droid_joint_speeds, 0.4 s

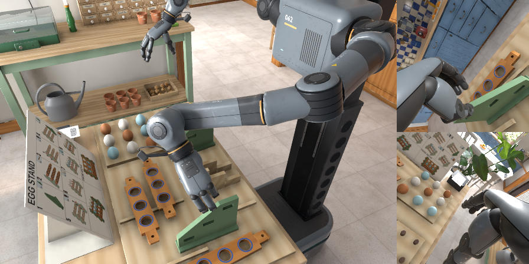R joints 7 138 -41 118 -29 13 154, 470 -415 288, 0 0 -100, 100 0 0, 96, tips 17 -13 122, 29 106 123, 6 107 125, -18 107 121. L joints 78 39 -86 68 76 -111 123, 618 250 187, -36 2 -93, -7 -100 1, 28, tips 17 -25 124, 26 -69 124, 6 -69 125, -13 -40 67. Torso joints 738. Base. Camera 840 681 812, -34 -69 -63, -89 45 -2

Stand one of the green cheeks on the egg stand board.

[-0.01, -0.01, 0.01, 0.00, 0.00, -0.01, 0.00, 0.00, 0.000, 0.000, 0.000, 0.000, 0.000, 0.000, 0.000, 0.000, 0.000, 0.000, 0.000, 0.000, -0.01, -0.03, -0.15, -0.03, 0.07, 0.14, 0.04, 0.71, 0.000, 0.000, 0.000, 0.000, 0.000, 0.000, 0.000, 0.000, 0.000, 0.000, 0.000, 0.000, 0.003, 0.000, 0.000, 0.000]
